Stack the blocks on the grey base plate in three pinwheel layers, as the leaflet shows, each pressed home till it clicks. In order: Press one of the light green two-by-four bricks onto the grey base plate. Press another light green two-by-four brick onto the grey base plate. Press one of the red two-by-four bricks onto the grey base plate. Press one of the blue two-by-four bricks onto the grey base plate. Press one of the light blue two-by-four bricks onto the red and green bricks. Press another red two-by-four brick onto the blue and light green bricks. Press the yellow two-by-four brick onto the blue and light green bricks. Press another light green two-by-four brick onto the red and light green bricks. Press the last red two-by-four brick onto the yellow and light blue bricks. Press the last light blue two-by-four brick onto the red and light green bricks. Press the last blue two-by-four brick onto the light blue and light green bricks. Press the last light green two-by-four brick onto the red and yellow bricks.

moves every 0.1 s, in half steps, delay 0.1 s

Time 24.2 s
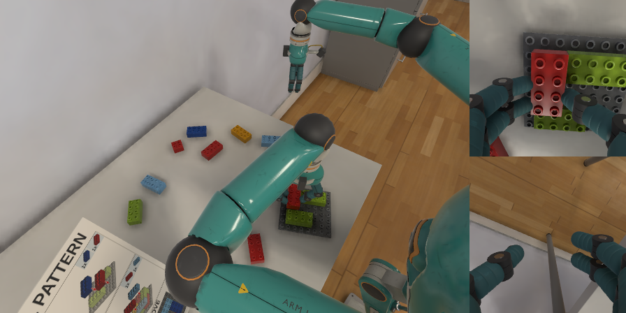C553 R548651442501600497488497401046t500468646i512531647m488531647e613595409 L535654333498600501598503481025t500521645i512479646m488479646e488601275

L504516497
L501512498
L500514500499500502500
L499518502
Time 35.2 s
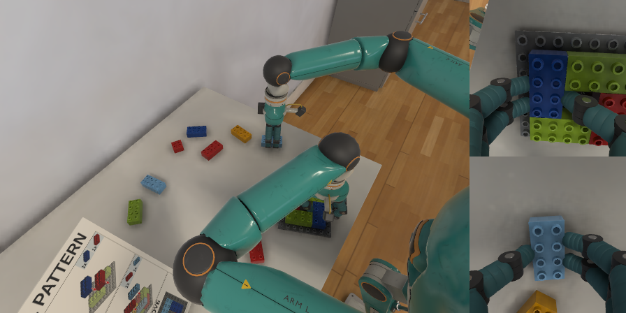C553 R525661388500600498489498401025t500479645i512521647m488522646e598600403 L550658326505600502402505521025t500520643i512478645m488478646e489605277

L499500502t500501500i500499500m500499500
L499498502
L499498502
L499488502
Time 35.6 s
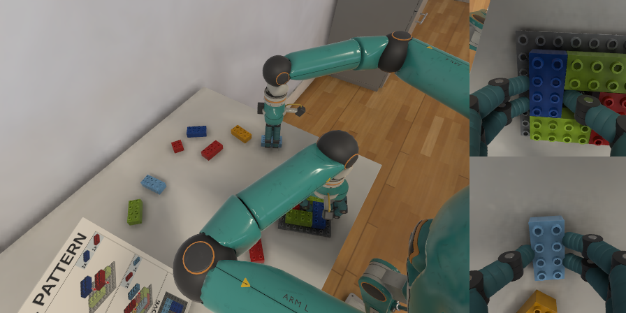C553 R525660388500600498489498401025t500479645i512521647m488522646e598600403 L549658326506600501402506520030t500523644i512476646m488476646e489605277

R500498500 L498476499t500500499
R500488500 L496462498t500499499
R500476500 L492452494500498500500t500503499i500497499m500497499
R502460496 L473454479500494500500t500506501i500495500m500494500
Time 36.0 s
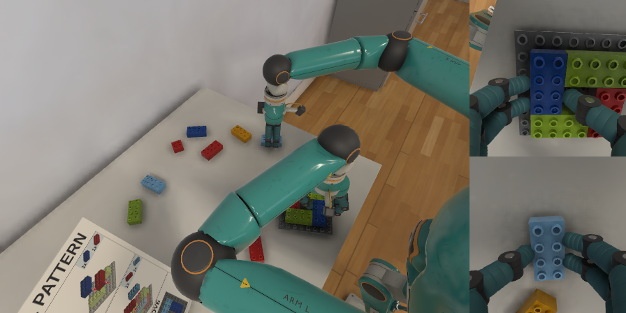C553 R525659388500600498489498401025t500479645i512521647m488522646e598600403 L549653326506600501402506520030t500523643i512476646m488476646e489602277

R505448487 L450466461497490501500t500508502i500494501
R511452461500502500500e506470501 L429482445497486501500m500495501
R521464434498504499500 L415494434497484501500t500504502
R529480405498506499500 L408500425497482501500t500502501
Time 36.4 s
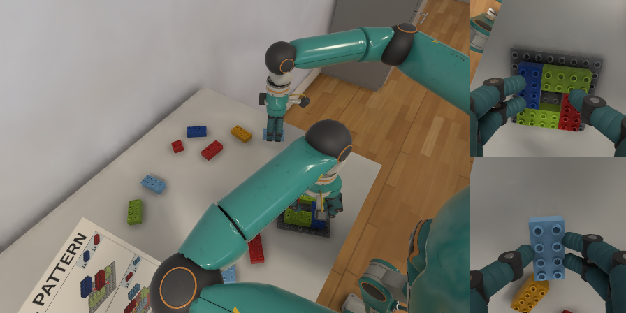C553 R526650384499600498489498401025t500479645i512521647m488522646e599595403 L539646319505600501401505513042t500530644i512471646m488471646e484597265

R535494385498506499500 L408502425497482501500i500499500
R537500375498506499500 L405502426496482503500e497478375
R537504375496508498500e469498482 L409502428496482503500e507474382
R535510385496506498500 L417508434496484503500
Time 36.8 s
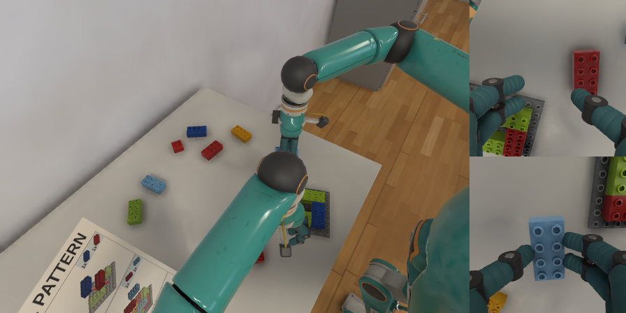C553 R533647360499600497484497401025t500479645i512521647m488521646e596594402 L518646303505600500400505500045t500532645i512470646m488469647e481594237

R528514406498506499500 L431512446497486501500
R520514440498504499500 L455514465497490501500
R509510469 L478510482
R504506488
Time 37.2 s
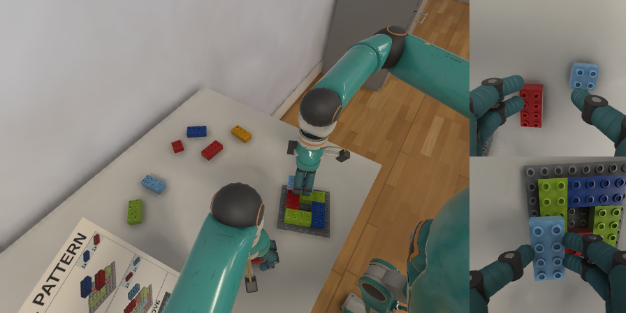C553 R539649340499600496480496402025t500479645i512521647m488521646e590594397 L504648291504600499401504489045t500532645i512469646m488469647e484591219

R501502498498500499500 L498502499
hold
hold
R498504499
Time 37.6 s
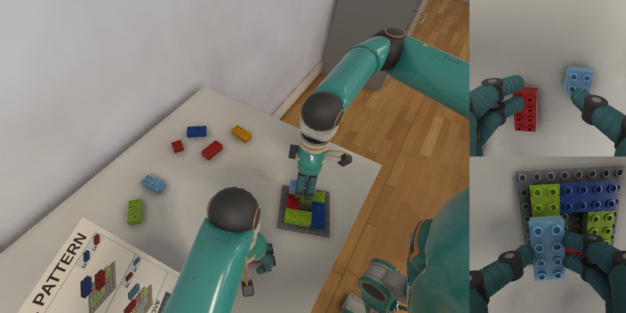C553 R540650338500600495480495402025t500479645i512521647m488521646e589595397 L503648290504600498401503489045t500532645i512469646m488469647e484591218

R496508500
R496510500
R498512499
R500512500
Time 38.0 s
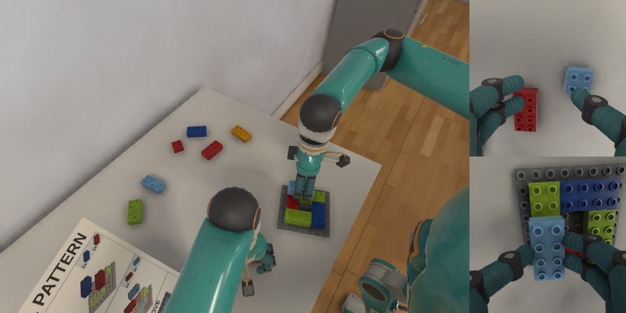C553 R539651338500600495480495402025t500479645i512521647m488521646e589596397 L503648290504600498401503489045t500532645i512469646m488469647e484591218

R500512500
R500514500
R500518500
R502524501t500523491i500479492
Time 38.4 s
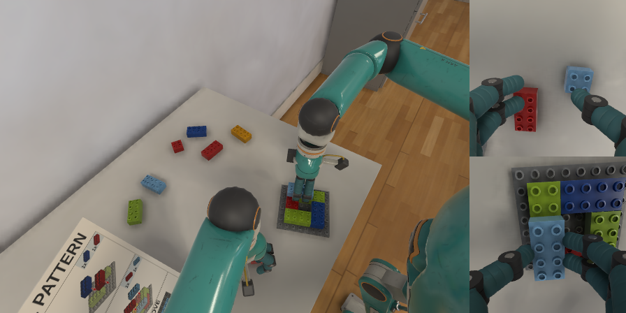C553 R539654338500600495480495402025t500479645i512521647m488521646e589597397 L503648290504600498401503489045t500532645i512469646m488469647e484591218

R501530503498500499500
R501532503t500524490i500480493
R501534503
hold
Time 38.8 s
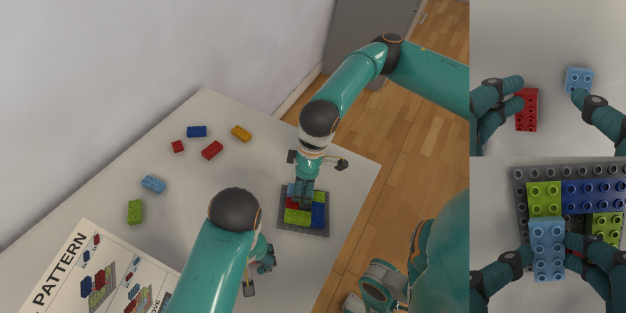C553 R539655338499600494480494402025t500479644i512521646m488521646e589598397 L503648290503600498401503489045t500532645i512469646m488469647e484591218

hold
R502532501
hold
R502530501t500518493i500485495m500485495
R500520500t500506498i500495499m500495499
R499510502t500499500i500501500m500501500
R497504501t500498500i500502500m500502500 L497500501
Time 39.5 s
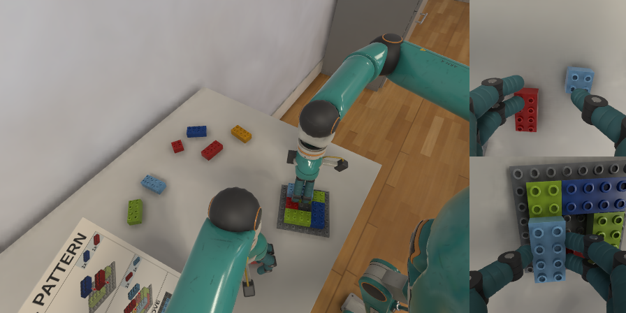C553 R539655338499600494480494402026t500479644i512522646m488522646e589599397 L503648290504600498401503489045t500532645i512469646m488469647e484591218

R498500499t500497500i500502500m500502500
R500496500
R500494500i500501500m500501500
R500488500i500501500
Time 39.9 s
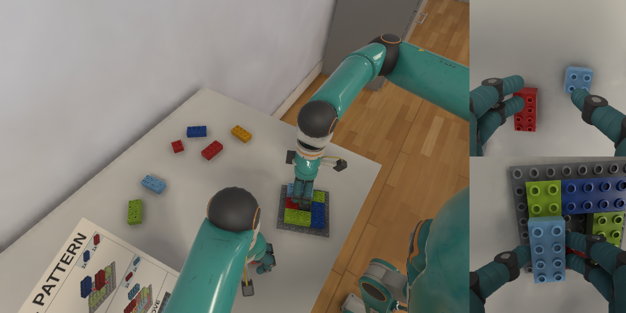C553 R539655338500600494480494402032t500476644i512524646m488524646e589599397 L502648290504600498401503489045t500532645i512469646m488469647e484591218

R499480502t500499500i500501500m500501500
R498466504500502500500t500498501i500501500
R494456508t500494501i500505500m500505500e504470502 L501500503
R481460528500508500500t500494501i500506500m500506500e507472504 L503500511
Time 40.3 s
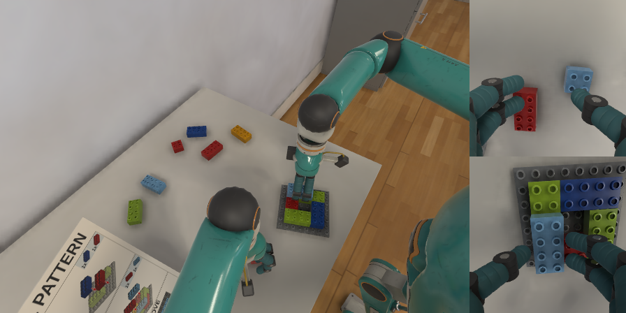C553 R539650339500600494479494402033t500475644i512525646m488525646e589596397 L502648290504600498401503489045t500532645i512469646m488469647e484591218

R466474552500514500500m500505501e509482505 L510500523502500501500
R450488575501522498500t500497500 L521502547
R438496590501526498500 L526502563504500502500
R434502597502526501500 L522502554
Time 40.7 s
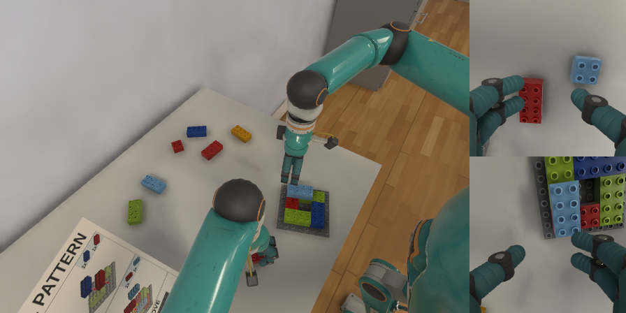C553 R532644349500600494469494405045t500469645i512531646m488531647e590592398 L505648296503600499401503489045t500532645i512469646m488469647e482593224

R436502598502528501500 L512502533
R434502597503528499500 L506500514
R432502597503528499500e473494477
R434506597504528500500e466494471
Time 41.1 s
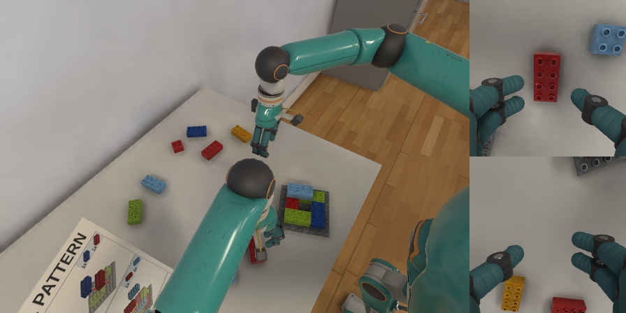C553 R517644371500600495450495414046t500468645i512531646m488531647e588593396 L508649304503600500401503489045t500532645i512469646m488469647e481596234

R435512595504526500500e451500459 L500502500
R442522582503522499500
R452522567502520501500
R467524546504514502500
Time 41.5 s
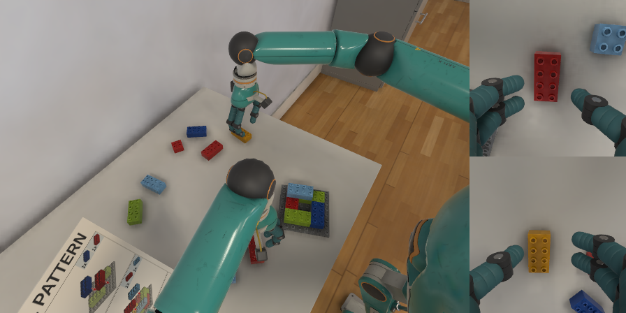C553 R504647391500600496434497425046t500468645i512531646m488531647e578593387 L508649304503600500401503489045t500532645i512469646m488469647e481596234

R480520526504508502500
R490512511
hold
hold
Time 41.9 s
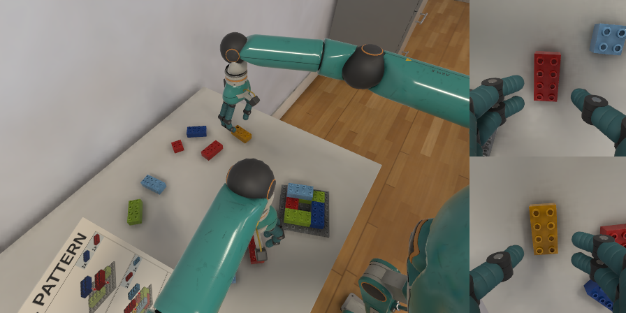C553 R499651398499600497429498430046t500468645i512531646m488531647e571595380 L508649304503600500401503489045t500532645i512469646m488469647e481596234

hold
hold
hold
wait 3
L503512499
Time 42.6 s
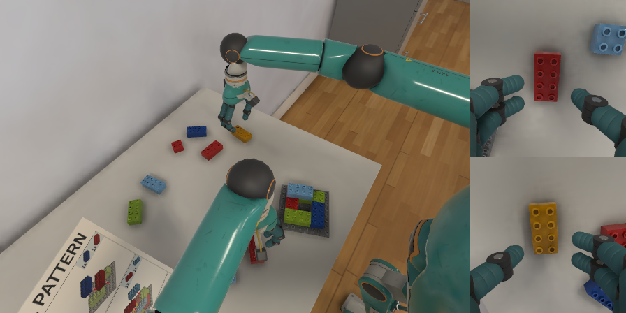C553 R499651398499600498429498430046t500468645i512531646m488531647e572595380 L508649304503600500401503489045t500532645i512469646m488469647e481596233

L503526499
R500502500 L503536499
L503540499t500497500i500503500m500503500
L503534499t500495499i500504499m500504499
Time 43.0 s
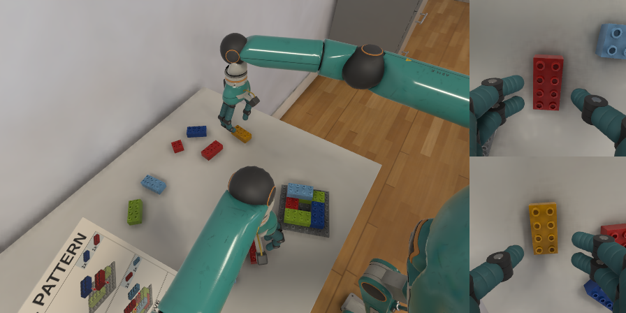C553 R499651398499600498429498430046t500468645i512531646m488531647e572595380 L509655304503600500401503489045t500532645i512469646m488469647e481598233

L503522499t500497500i500503500m500503500
L500510500t500494499i500504499m500505499
Lt500501500i500499500m500499500e500494500
L500500500i500500501m500499500
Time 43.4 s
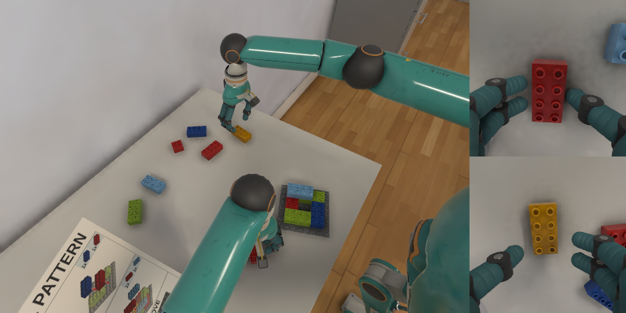C553 R499651398499600498429498430046t500468645i512531646m488531647e572595380 L509659304503600500401503489036t500526645i512473646m488474646e481601233

Lt500497501i500503501m500503501
Lt500489501i500511501m500511501
Li500512500
Lt500495498i500506498m500505498
